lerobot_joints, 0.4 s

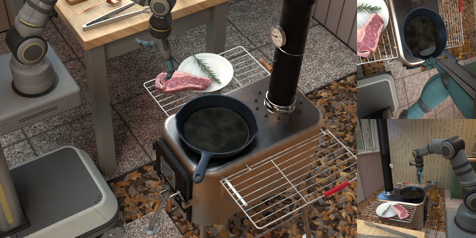R joints -1 23 -47 89 9 79 12, 362 -226 251, -43 47 -77, 33 -71 -62, 81, tips 13 -31 89, 18 110 90, 3 110 91. Torso joints 420. Camera -264 -1445 1427, 35 59 -72, 86 -51 1
{"j1.pos": -0.9, "j2.pos": 23.2, "j3.pos": -47.0, "j4.pos": 89.3, "j5.pos": 9.2, "j6.pos": 78.6, "j7.pos": 11.8, "grip.pos": 100, "thumb_x.pos": 13.1, "thumb_y.pos": -31.2, "thumb_z.pos": 89.1, "index_x.pos": 18.1, "index_y.pos": 110.2, "index_z.pos": 90.1, "middle_x.pos": 3.3, "middle_y.pos": 110.5, "middle_z.pos": 90.9, "t1.pos": 419.6}

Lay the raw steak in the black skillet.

{"j1.pos": 6.2, "j2.pos": 21.4, "j3.pos": -35.9, "j4.pos": 95.4, "j5.pos": 20.7, "j6.pos": 67.0, "j7.pos": -22.2, "grip.pos": 100, "thumb_x.pos": 12.3, "thumb_y.pos": -30.8, "thumb_z.pos": 88.8, "index_x.pos": 18.1, "index_y.pos": 110.2, "index_z.pos": 90.1, "middle_x.pos": 3.3, "middle_y.pos": 110.3, "middle_z.pos": 91.0, "t1.pos": 419.6}
